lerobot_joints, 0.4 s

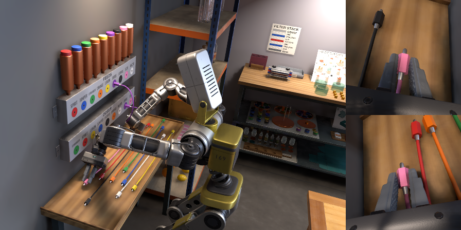R joints 102 19 -131 89 72 -94 -14, 509 -263 34, 21 -75 -63, -96 -4 -28, 17. L joints 103 21 -131 83 83 -99 -29, 484 294 39, -5 76 -64, 100 6 0, 17. Torso joints 307. Base. Camera -236 1295 1038, 29 -84 -46, -92 -37 10
{"right_j1.pos": 102.4, "right_j2.pos": 18.8, "right_j3.pos": -131.2, "right_j4.pos": 89.0, "right_j5.pos": 71.7, "right_j6.pos": -94.5, "right_j7.pos": -14.3, "right_grip.pos": 16, "left_j1.pos": 102.6, "left_j2.pos": 21.0, "left_j3.pos": -131.3, "left_j4.pos": 83.2, "left_j5.pos": 83.0, "left_j6.pos": -99.4, "left_j7.pos": -28.6, "left_grip.pos": 16, "t1.pos": 306.9, "forward.pos": 0.0, "left.pos": 0.0, "turn_left.pos": 0.0}

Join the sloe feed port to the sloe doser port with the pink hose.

{"right_j1.pos": 105.7, "right_j2.pos": 23.1, "right_j3.pos": -132.7, "right_j4.pos": 105.3, "right_j5.pos": 63.1, "right_j6.pos": -97.8, "right_j7.pos": 6.7, "right_grip.pos": 0, "left_j1.pos": 110.8, "left_j2.pos": 25.9, "left_j3.pos": -129.8, "left_j4.pos": 97.2, "left_j5.pos": 82.4, "left_j6.pos": -101.4, "left_j7.pos": -25.0, "left_grip.pos": 0, "t1.pos": 307.2, "forward.pos": 0.2, "left.pos": 0.0, "turn_left.pos": 0.0}
